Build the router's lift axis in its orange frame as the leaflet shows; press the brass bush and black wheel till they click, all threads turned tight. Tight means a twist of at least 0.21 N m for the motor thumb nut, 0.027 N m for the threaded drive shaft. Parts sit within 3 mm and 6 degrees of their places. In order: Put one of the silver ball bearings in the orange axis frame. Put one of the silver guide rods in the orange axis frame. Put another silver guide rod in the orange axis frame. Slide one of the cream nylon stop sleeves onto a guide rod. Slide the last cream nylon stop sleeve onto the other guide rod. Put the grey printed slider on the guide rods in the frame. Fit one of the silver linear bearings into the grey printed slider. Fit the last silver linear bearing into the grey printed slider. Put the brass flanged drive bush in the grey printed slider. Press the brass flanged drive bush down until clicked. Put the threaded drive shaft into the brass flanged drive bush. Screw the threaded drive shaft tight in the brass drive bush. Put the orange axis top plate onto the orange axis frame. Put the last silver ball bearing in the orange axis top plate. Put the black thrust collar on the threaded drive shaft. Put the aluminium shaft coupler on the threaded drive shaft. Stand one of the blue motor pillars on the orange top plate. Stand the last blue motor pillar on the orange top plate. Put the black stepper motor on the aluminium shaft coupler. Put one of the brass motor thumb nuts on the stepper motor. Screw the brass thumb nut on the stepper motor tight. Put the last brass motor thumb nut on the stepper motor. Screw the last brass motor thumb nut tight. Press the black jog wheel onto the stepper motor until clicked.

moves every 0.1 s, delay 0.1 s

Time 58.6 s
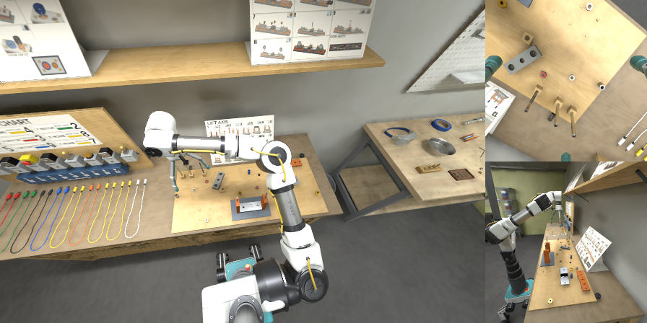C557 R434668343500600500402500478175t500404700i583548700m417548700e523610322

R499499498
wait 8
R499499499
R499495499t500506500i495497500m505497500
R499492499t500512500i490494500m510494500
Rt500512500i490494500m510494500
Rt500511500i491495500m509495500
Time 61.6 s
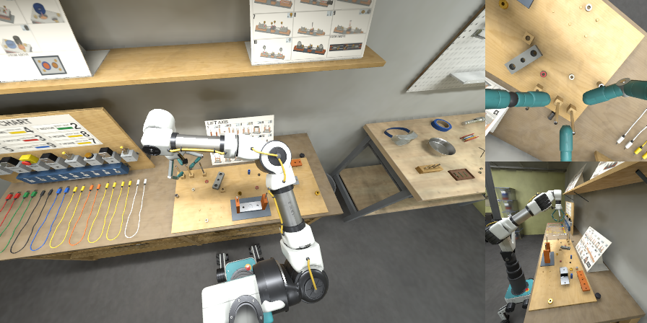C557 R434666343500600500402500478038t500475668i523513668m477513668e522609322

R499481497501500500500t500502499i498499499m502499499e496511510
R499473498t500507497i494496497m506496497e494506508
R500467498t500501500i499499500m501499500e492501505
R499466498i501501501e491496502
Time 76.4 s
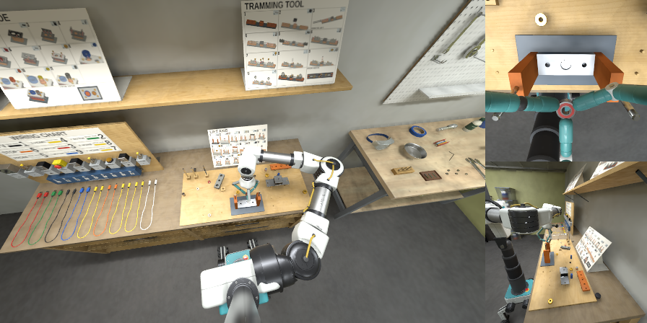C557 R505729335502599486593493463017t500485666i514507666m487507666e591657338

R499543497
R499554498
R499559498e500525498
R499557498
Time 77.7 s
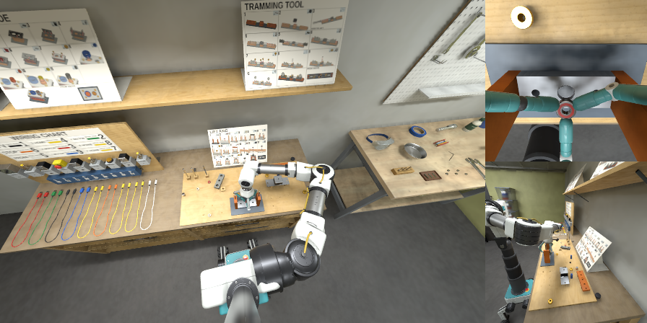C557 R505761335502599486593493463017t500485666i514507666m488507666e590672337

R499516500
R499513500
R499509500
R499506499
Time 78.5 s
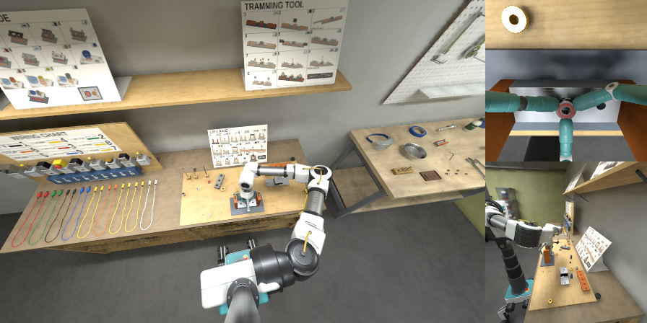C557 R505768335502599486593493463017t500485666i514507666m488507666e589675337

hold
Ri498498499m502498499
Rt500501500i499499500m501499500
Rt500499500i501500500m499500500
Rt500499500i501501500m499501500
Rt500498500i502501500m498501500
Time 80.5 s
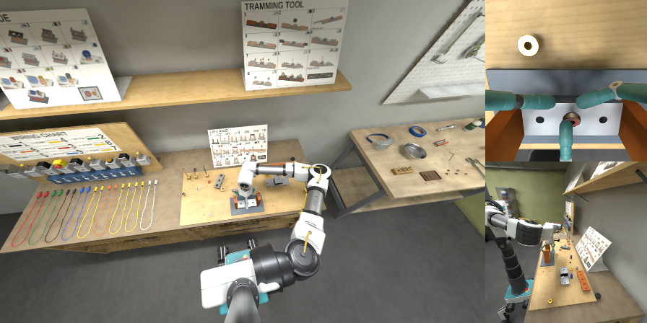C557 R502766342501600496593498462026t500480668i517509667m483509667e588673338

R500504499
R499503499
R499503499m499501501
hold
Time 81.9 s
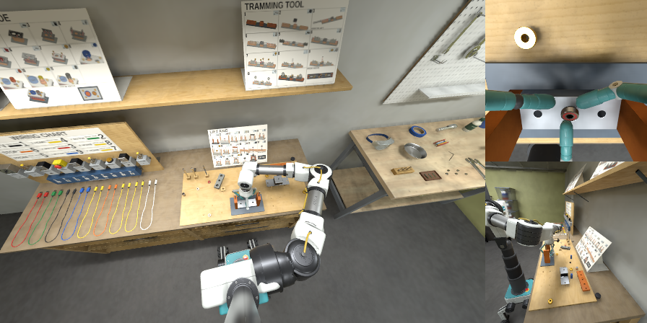C557 R504765338502600492593495463028t500480668i517509667m482511669e589673338

Rm501499499
hold
hold
hold
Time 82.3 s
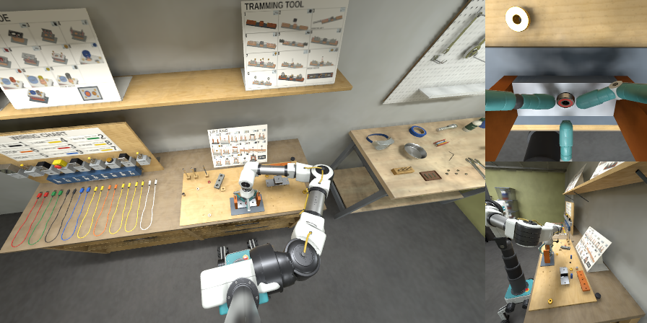C557 R505765335502599486593493463027t500480668i517509667m483510668e590673337

R499500501
R501500511506500500500
R502501520511500501500
R502502519510500501500
R501503511506500501500
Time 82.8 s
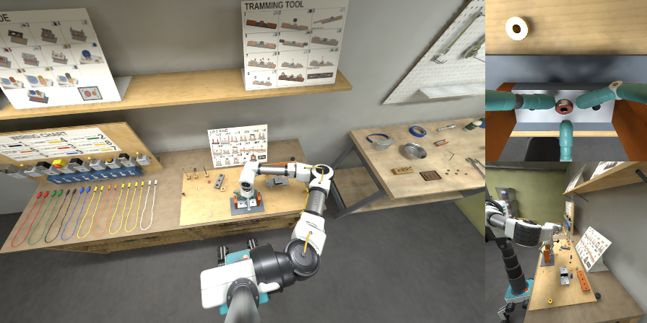C557 R505765338502600491593495463027t500480668i517509667m483510668e590672337

R500504504
R500504500
R499504499
R499503498
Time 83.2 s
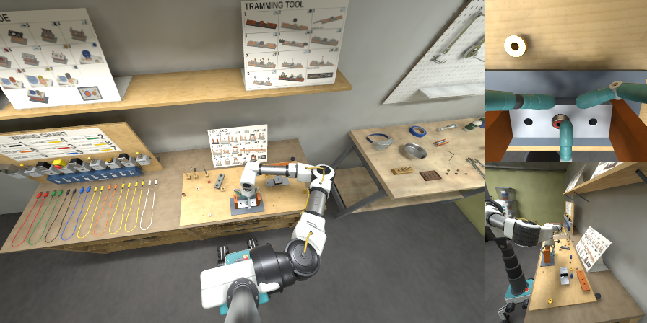C557 R506767342501600496593498462027t500480668i517509667m483510668e591673337

R499503499
R499503499
R499503499m498500502
hold
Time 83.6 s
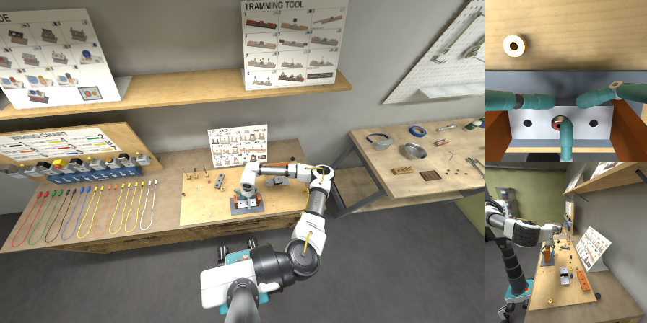C557 R506767342500600496593498462026t500480668i517509667m484510665e591673337

R500499499m497501504
R500496499
R499493499
R499493496m497501504
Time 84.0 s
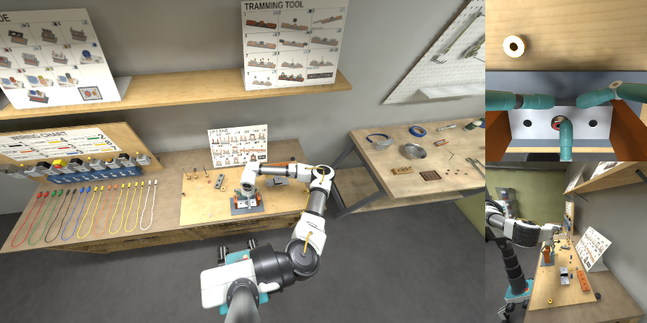C557 R506767342500600496593498462026t500480668i517509667m483510667e591673337

R497493486495500499500
R496494477490500498500m500500499
R496496479490500498500m502499498
hold
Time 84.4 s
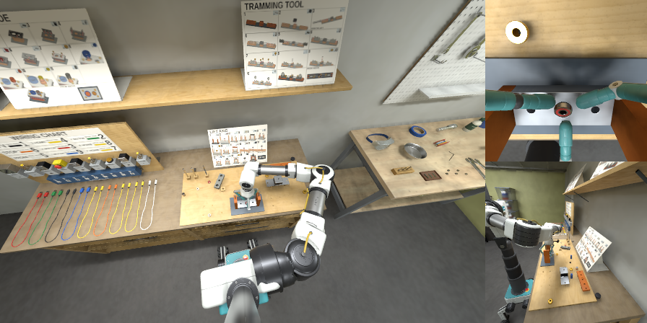C557 R505765337502599490593494463028t500480668i517509667m481510669e590673337

Rm501500499
hold
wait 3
R498499500
R494500508506500501500
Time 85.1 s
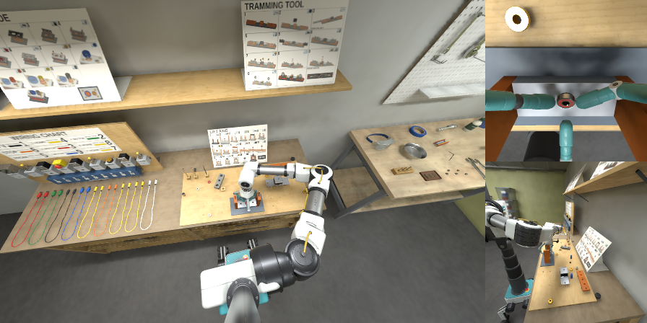C557 R505765335502599486593493463027t500480668i517509667m483510668e589674337

R489501517510500502500
R490502516510500502500
R494503509
R498504503
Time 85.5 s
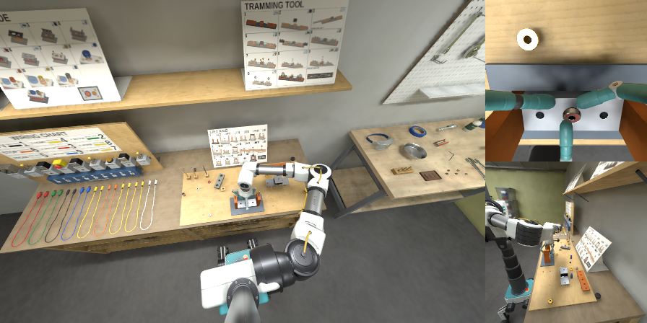C557 R502766340501600495593497462027t500480668i517509667m483510668e588673338

R499505499
R499504499
R499504499
R499504499
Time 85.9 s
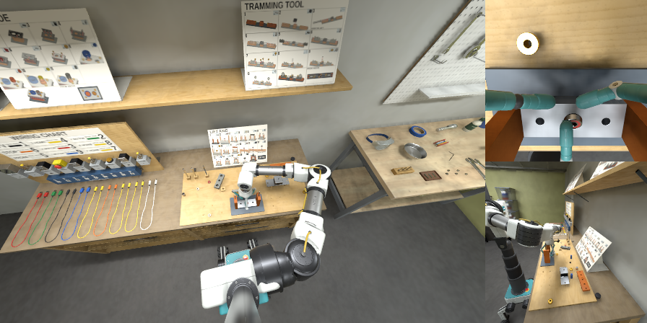C557 R502767341500600496593498462027t500480668i517509667m483510667e588674338

R499504499
hold
Rm499500503
R499499500m498499504
R500495500
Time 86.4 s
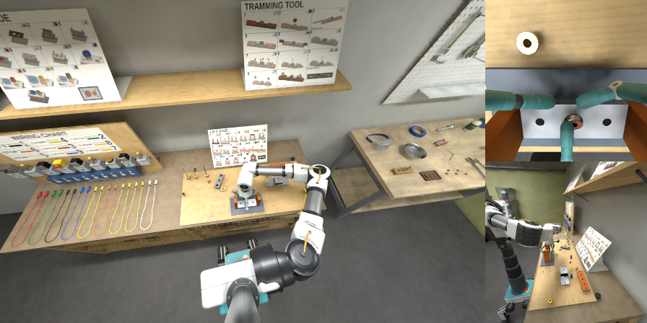C557 R502768341500600496593498462026t500480668i517509667m484510665e587674339

R499493500m498499505
R500492498
R505492489495500499500
R509493480490500498500m501500499e508498496
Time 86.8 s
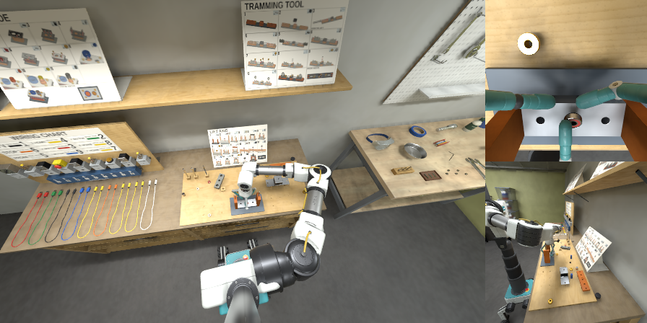C557 R502766341500600496593498462027t500480668i517509667m482509670e588674338

R509496481490500498500m501501498e506498497
hold
hold
hold
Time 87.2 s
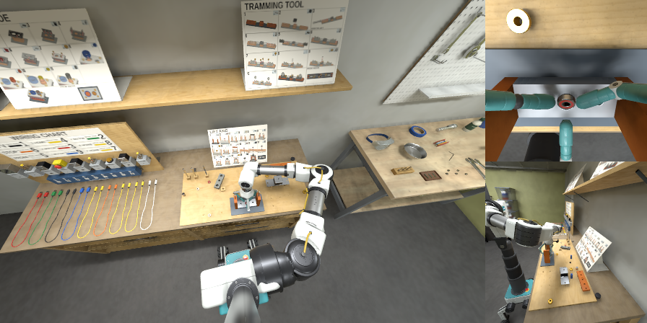C557 R505765335502599487593493463027t500480668i517509667m483510668e589673337

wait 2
R500499500
R502500509506500501500
R504501518510500502500
R504502517510500502500
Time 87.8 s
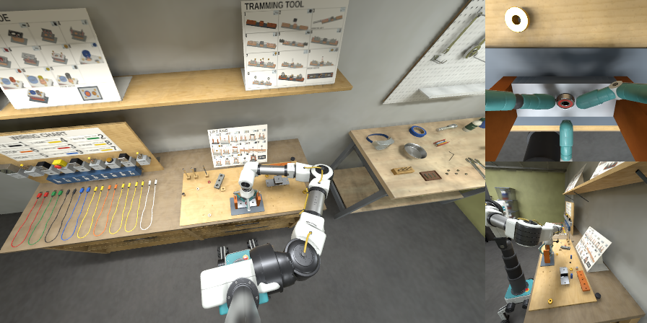C557 R505765336502599487593493463027t500480668i517509667m483510668e590673337

R503503510
R500504503503500500500
R499505500
R499504499
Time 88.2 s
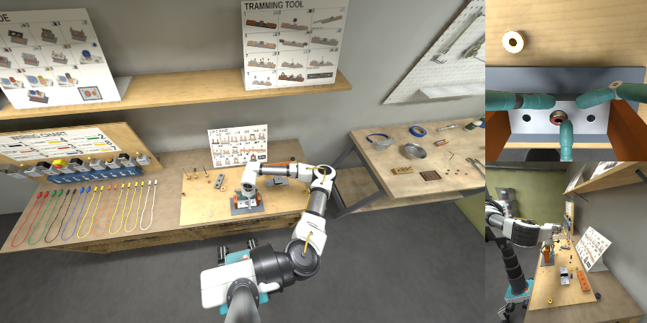C557 R506766341500600496593498462027t500480668i517509667m483510668e592672336

R499504499
R500504499
R500504499
hold
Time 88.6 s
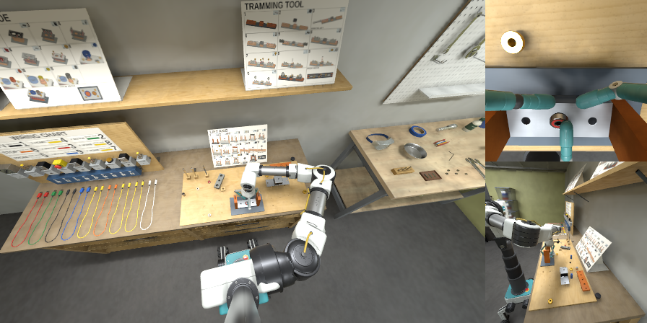C557 R506767341500600496593498463027t500480668i517509667m483510666e591673337

hold
R500499500m499500503
R500495500
R499493500m499500504
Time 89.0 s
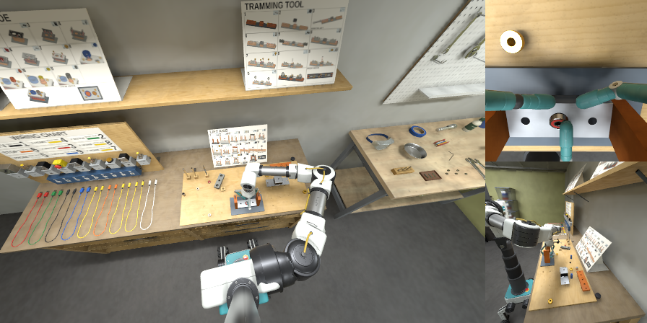C557 R506767341500600496593498463027t500480668i517509667m483510666e591673337

R499492498499500500500
R496492488494500499500m501500500
R494493479490500498500
R494496480490500498500m500500499
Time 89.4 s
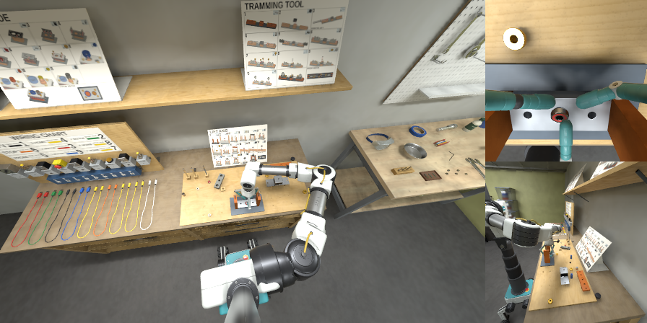C557 R506765339501600493593497463027t500480668i517509667m483510669e591672337

Rm500500499
hold
hold
hold
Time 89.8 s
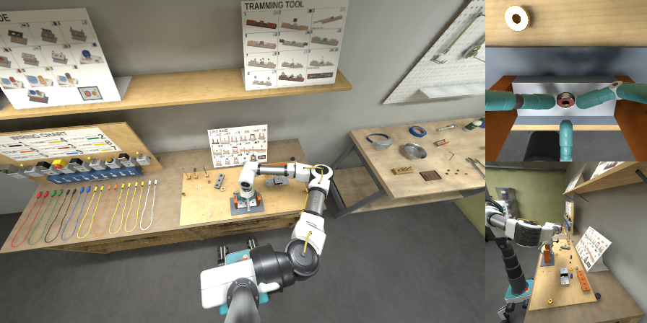C557 R505765335502599486593493463027t500480668i517509667m483510668e589673337

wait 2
R499499501501500500500
R496499511506500501500
R493500522511500502500
R493501520510500502500
R495503512
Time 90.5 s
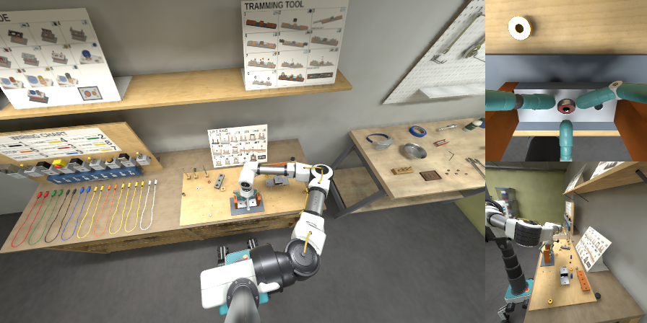C557 R504765338501600491593495463027t500480668i517509667m483510668e589673338

R498504504503500500500
R499504500
R500504499
R500504498
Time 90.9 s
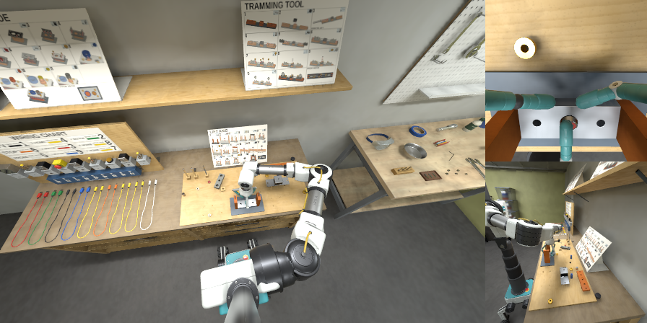C557 R503766342500600496593498462027t500480668i517509667m483510668e588673338

R500505499
R499505499
hold
hold
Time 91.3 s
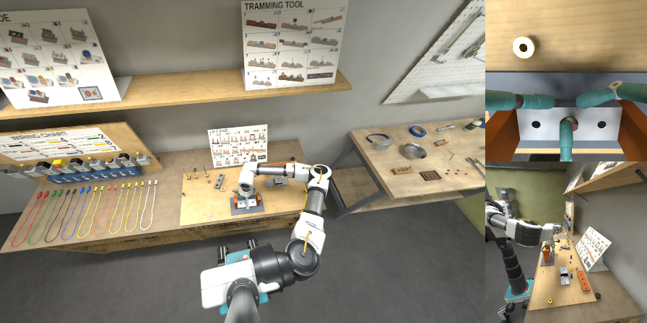C557 R503767342500600496593498463026t500480668i517509667m484509665e588674338

R500499500m498501505
R500495500m497501505
R500492500m497501505
R501492497499500500500m497502504
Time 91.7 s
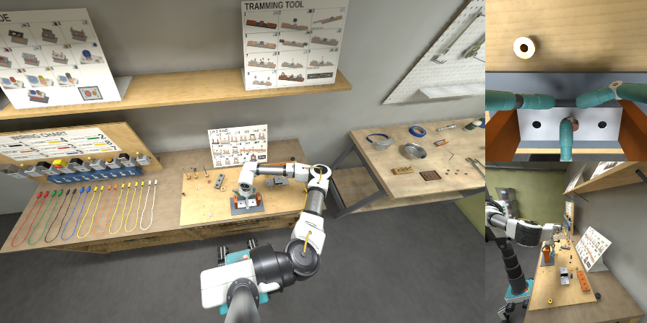C557 R503767342501600496593498463026t500480668i517509667m484509667e588673338

R503493486494500499500
R506494476490500498500m500500499
R505497477490500498500m501499498
Rm502499498
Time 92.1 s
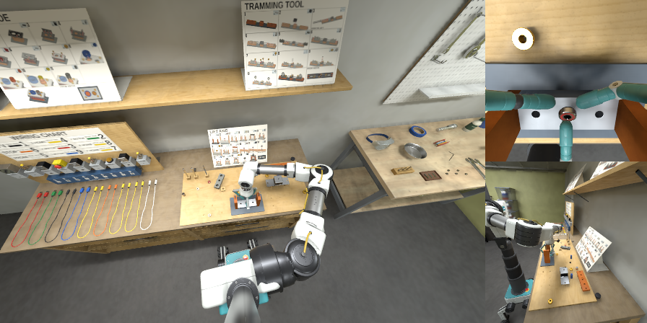C557 R504765339501600491593495463028t500480668i517509667m481511670e589673338

hold
hold
hold
R495498508506500501500e500494501
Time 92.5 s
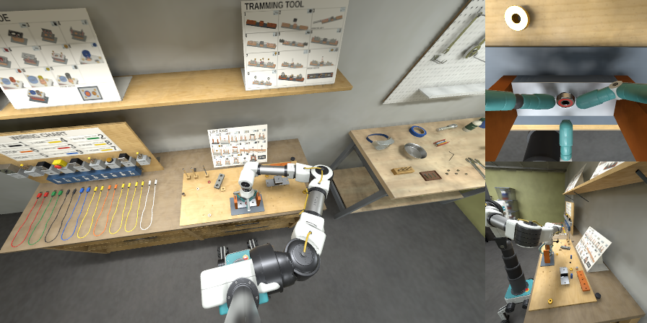C557 R505765335502599486593492463027t500480668i517509667m483510668e589674337

R491499516511500502500
R491501516511500502500
R494504508
R498505503
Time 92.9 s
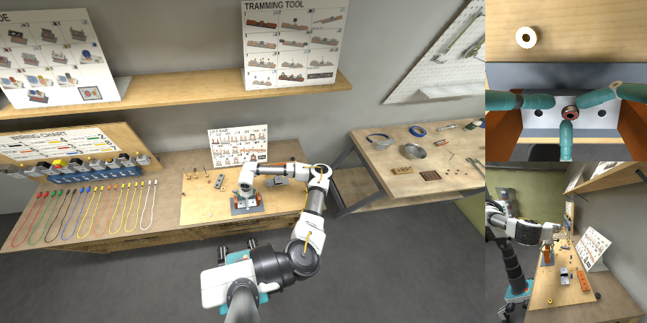C557 R503765340501600495593498462027t500480668i517509667m483510668e589672338

R499505500
R499504499
hold
R499502499
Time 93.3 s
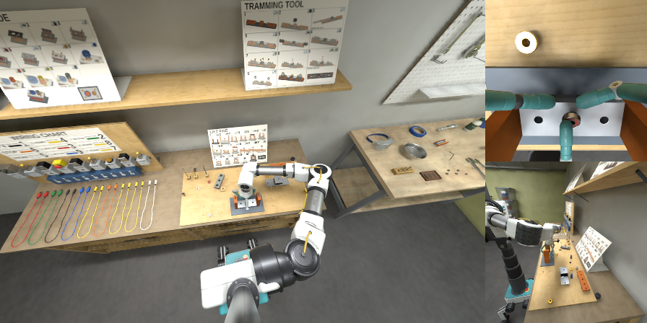C557 R503767340500600496593498462027t500480668i517509667m483510668e588673338

hold
R500501499m499500500
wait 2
R499498499
R500496499
R502494502
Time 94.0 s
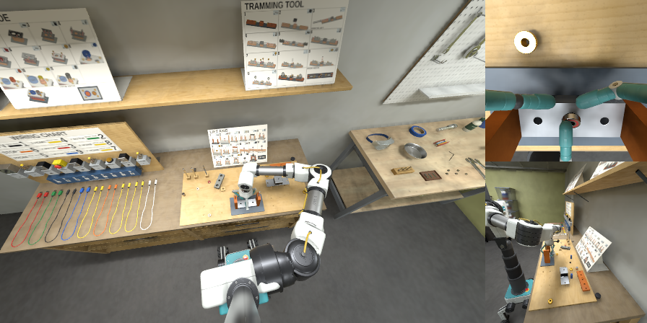C557 R503767341500600496593498462027t500480668i517509667m483510667e588673338

R504494503
R504496503
R502499502
R500501500
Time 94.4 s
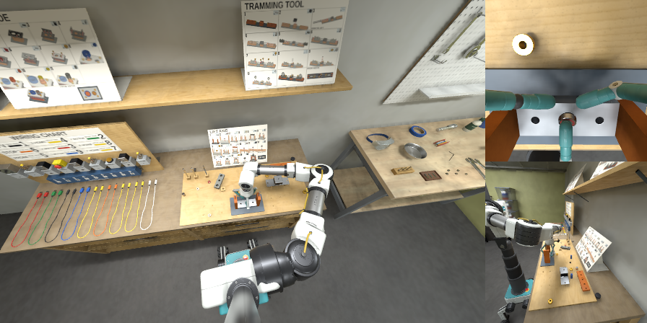C557 R504766342500600496593498462027t500480668i517509667m482510667e589672337

R499502500
R499502500
R499502500
R499503500
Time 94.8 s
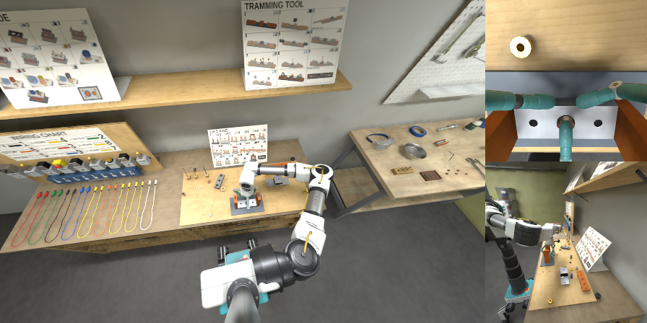C557 R504767342500600496593498462027t500480668i517509667m482510667e589673337

R499503500m500500501
hold
R499502500
hold
Rm500500503
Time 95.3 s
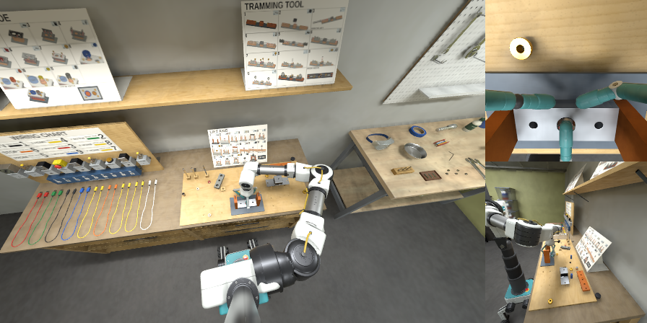C557 R504767343500600496593498462027t500480668i517509667m483510666e589673338

hold
Rm499500504
R500502500
R500502501
hold
R500502501
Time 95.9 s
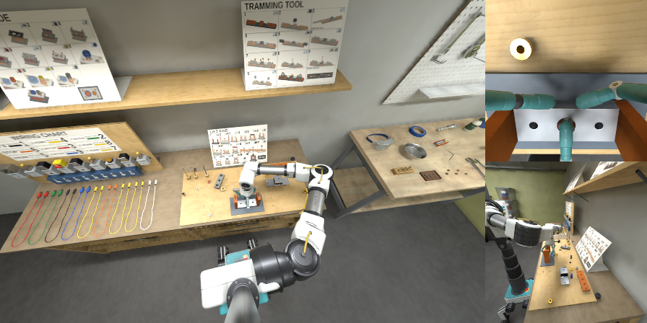C557 R504767343500600496593498462027t500480668i517509667m483510667e589673338

R499502502
hold
Rm500501504
R500502501
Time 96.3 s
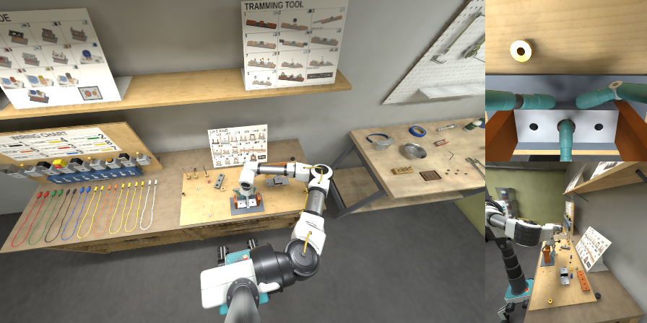C557 R504767344500600496593498462027t500480668i517509667m482510667e589673338

hold
hold
hold
R500499499
R500495498m498501503
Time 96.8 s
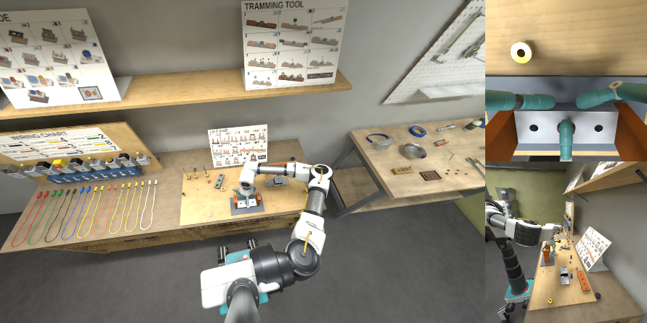C557 R504767344500600496593498462026t500480668i517509667m484509667e589673338

R500493495
R501492491m498502502
R501494485m499501500
R501496483m500500498
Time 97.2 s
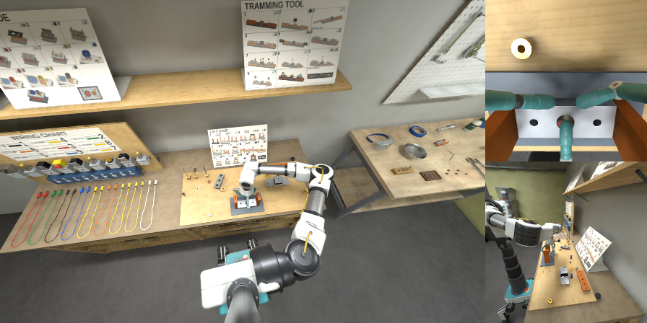C557 R504765342500600496593498462028t500480668i517509667m482511671e590672337

R500498486m501499497
hold
hold
hold
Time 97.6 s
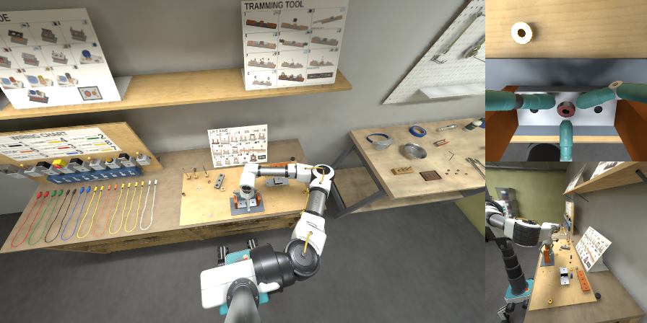C557 R504765338500600496593498462027t500480668i517509667m483510668e590672337

hold
R499500506
R499502513
R499503512
R499504507
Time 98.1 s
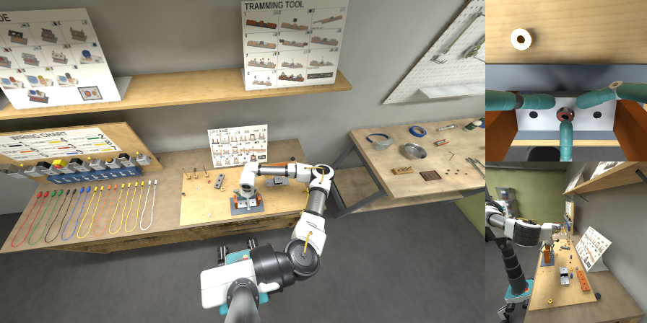C557 R504765341500600496593498462027t500480668i517509667m483510668e590672337

R499504502
R499504500
R499504499
R499504499
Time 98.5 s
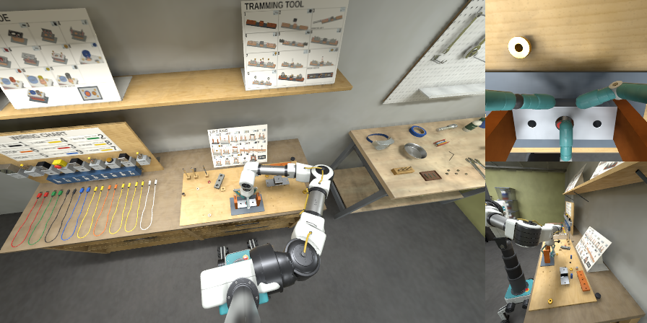C557 R504767342500600496593498462026t500480668i517509667m483510667e590673337

R499504499
R499505500
R500505500m499501503
R500506501m498501504
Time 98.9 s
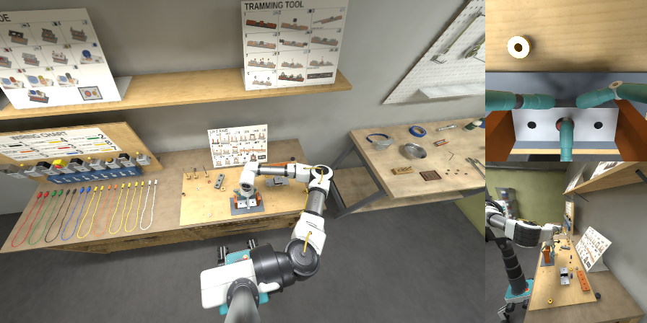C557 R504768342500600496593498462026t500480668i517509667m484510664e590674338

Rm498500506
hold
Rm497501508
hold
Rm497501509
hold
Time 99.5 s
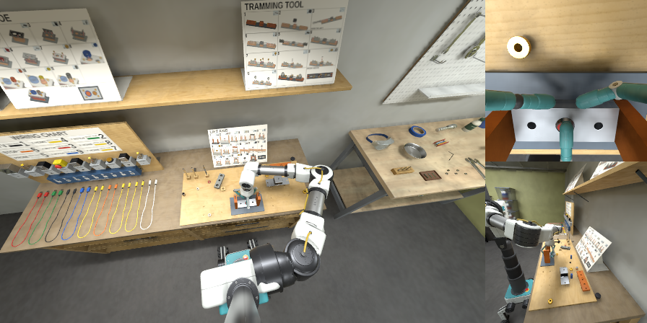C557 R504768343500600496593498462026t500480668i517509667m484510664e590674338

R500502500m496501510
R500496501
R498494499
R495495497
R493499493m496501505e495496503
